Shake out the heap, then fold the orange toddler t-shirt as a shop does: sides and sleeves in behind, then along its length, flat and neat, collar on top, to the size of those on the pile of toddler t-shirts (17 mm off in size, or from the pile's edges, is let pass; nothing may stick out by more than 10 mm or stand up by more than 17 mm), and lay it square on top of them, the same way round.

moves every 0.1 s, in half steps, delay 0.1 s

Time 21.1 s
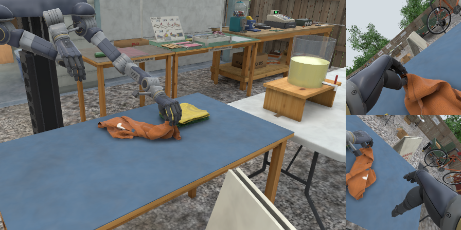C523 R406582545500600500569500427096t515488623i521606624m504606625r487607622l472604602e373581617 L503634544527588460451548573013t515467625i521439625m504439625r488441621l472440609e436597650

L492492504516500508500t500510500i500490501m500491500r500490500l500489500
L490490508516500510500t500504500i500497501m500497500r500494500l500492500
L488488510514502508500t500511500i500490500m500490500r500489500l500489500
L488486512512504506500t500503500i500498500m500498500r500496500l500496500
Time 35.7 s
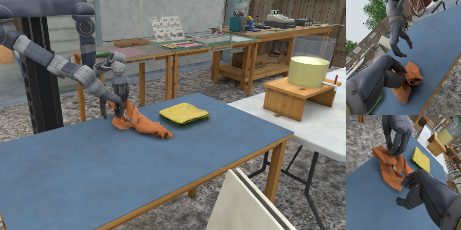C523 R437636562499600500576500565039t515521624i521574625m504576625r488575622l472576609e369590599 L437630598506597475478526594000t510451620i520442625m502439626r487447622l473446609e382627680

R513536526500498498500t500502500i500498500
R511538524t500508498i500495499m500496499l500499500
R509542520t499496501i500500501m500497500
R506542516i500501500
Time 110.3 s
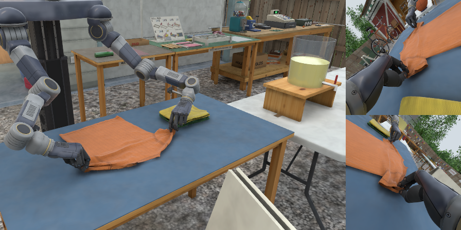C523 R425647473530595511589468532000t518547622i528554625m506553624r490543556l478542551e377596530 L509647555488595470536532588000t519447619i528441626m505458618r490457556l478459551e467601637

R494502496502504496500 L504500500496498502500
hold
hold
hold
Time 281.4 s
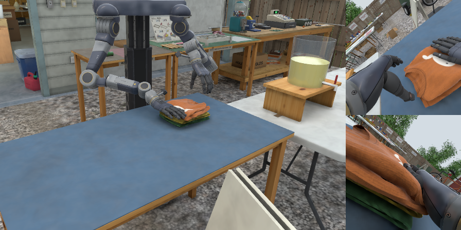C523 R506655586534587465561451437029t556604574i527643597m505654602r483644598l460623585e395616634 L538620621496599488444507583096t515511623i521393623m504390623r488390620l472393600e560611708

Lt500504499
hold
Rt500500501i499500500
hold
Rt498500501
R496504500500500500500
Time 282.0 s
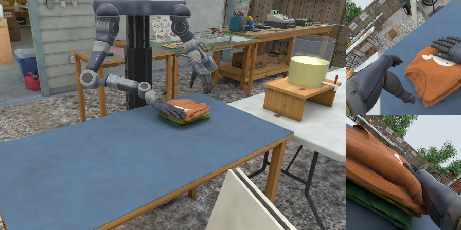C523 R506655586534587465561451437030t556604574i527644596m505654602r483644598l460623585e394616634 L538620621496599488444507583096t515516621i521392622m504390624r488390620l472393600e560611707

R496506500502500502500t499500501
R498506502i500499501
hold
R498506502502500502500t500499501
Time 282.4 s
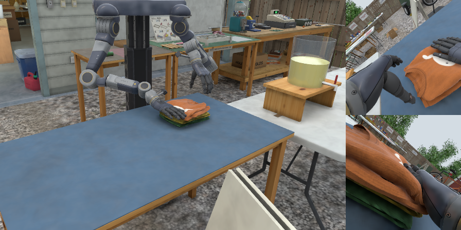C523 R506655586533588466561452437029t555604575i527644597m505654602r483644598l460623585e395616633 L538620621496599488444507583096t515516621i521392622m504390624r488390620l472393600e560611708

R496508502t501499501
R498508502502500502500t500499500
R498508502e502496492
Rt500499500i499499501
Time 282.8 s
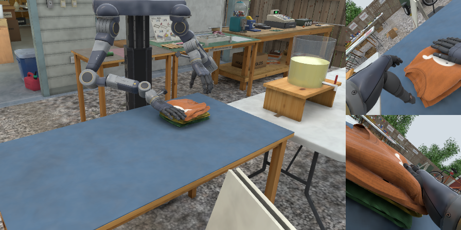C523 R505656587532589468561454436030t554604574i527644596m505654602r483644598l460623585e395614631 L538620621496599488444507583096t515516621i521392622m504390624r488390620l472393600e560611707

Rt502499501
Rt501500501i499499502
hold
Rt501500501i499498502
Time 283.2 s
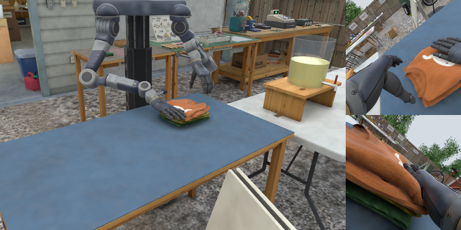C523 R505656587532589468562454436030t555604574i526644596m505654602r483644598l460623585e395614631 L538620621496599488444507583096t515516621i521392622m504390624r488390620l472393600e560611708

R496508498i500499501
R494508496t500500501i500499501
R492506494t495501501i500498502
R492506494t497501501
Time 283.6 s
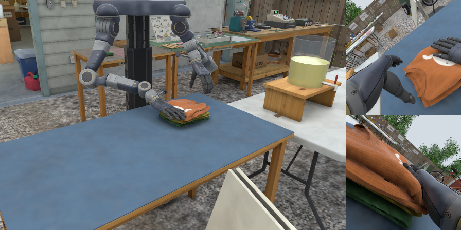C523 R505656586532589468562454436030t556604574i527644596m505654602r483644598l460623585e394614631 L538620621496599488444507583096t515516621i521392622m504390624r488390620l472393600e560611708

R492508494t500499501
R492508494i499498502
R490508494
R490508494
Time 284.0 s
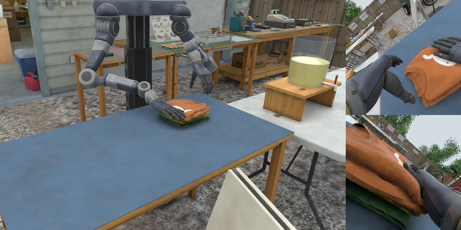C523 R504656586532589468562454436030t557603574i527643597m505654602r483644598l460623585e394614631 L538620621496599488444507583096t515516621i521392622m504390624r488390620l472393600e560611708

R490508494
R490508494
hold
Rt497501502
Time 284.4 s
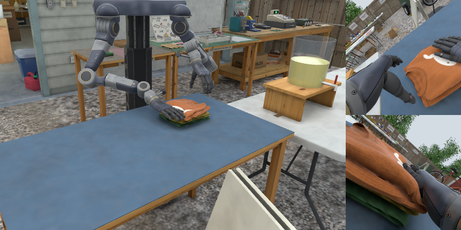C523 R504656585532589468562454436030t557603574i527643597m505654602r483644598l460623585e393614631 L538620621495599488444507583096t515516621i521392622m504390624r488390620l472393600e560611708

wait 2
Rt496501501
hold
Ri500499501
hold
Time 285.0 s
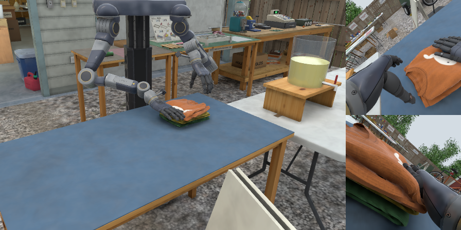C523 R504656585532589467562454436029t556604574i527643597m505654602r483644598l460623585e393614631 L538620621496599488444507583096t515516621i521392622m504390624r488390620l472393600e560611707

R494504496t498500501
R496498498
R500488500t497500501
R500476502498498498500i499500501
R498464500498494498500
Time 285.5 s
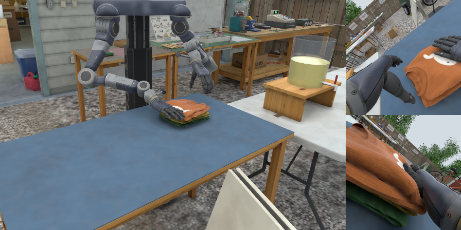C523 R504654585532589467562454436029t554604575i527642598m505654602r483644598l460623585e393613630 L538621620496599488444507583096t515516621i521392622m504390624r488390620l472393600e560611707

R490458494496492496500t500501500i500501499
R486458490496490496500t502500499
R484462490496488496500
R484466488496486494500e469464475
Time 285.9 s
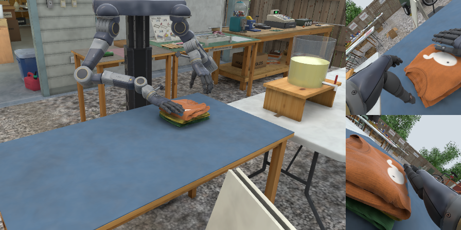C523 R502645583536587467565451441029t554604575i526643597m505654602r483644598l460623585e387607625 L538620621496599488444507583096t515516621i521392622m504390624r488390620l472393600e560611708

R486470490496482494500t501500500
R486474492496478494500
R484474492496478494500
R484474494496476492500
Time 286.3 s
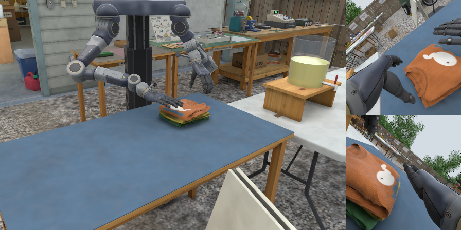C523 R499639581545584470570447453030t556604575i526644597m505654602r483644598l460623585e380598620 L538620620496599488444507583096t515516621i521392622m504390624r488390620l472393600e560611708

R484474496496476492500t501500500
R482476496496478494500
R482478496496478494500
R482480498496476494500
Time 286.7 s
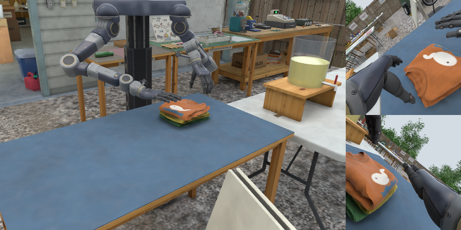C523 R496633580554581476574441468030t557603574i526644597m505654602r483644598l460623585e375590618 L538620620496599488444507583096t515516621i521392622m504390624r488390620l472393600e560611708

R482482498496476494500t498501500
R482482498496478494500
R482484500496478494500
R482486502496478494500t501500500
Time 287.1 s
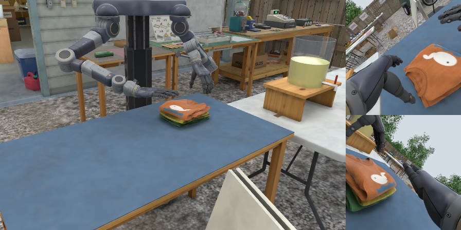C523 R492629579562577485576437485030t556604574i527644597m505654602r483644598l460623585e372585616 L538620620496599488444507583096t515516621i521392622m504390624r488390620l472393600e560611708

R484490502496478494500
R486492502496480494500
R488496502498486496500t499500500
R492498502500492498500t498501500
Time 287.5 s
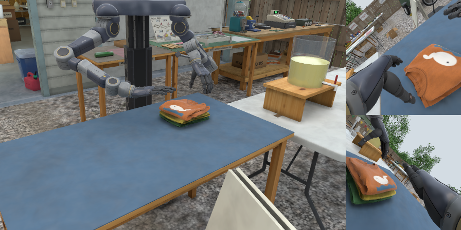C523 R489627580566575492575433497030t557603574i527644597m505654602r483644598l460623585e371583616 L538620620496599488444507583096t515516621i521392622m504390624r488390620l472393600e560611708

hold
Rt499500500
hold
R500498502
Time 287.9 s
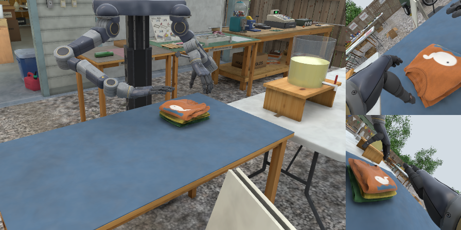C523 R489627580567574494574433498030t555604574i526644597m504654602r483644598l460623585e371583615 L538620620496599488444507583096t515516621i521392622m504390624r488390620l472393600e560611708

Ri500499501
Rt514488507i500493508m500496504r500497503
Rt523462525i499482517m501484514r501472519l501489510
Rt509432541i498474521m501472519r504421515l507452519
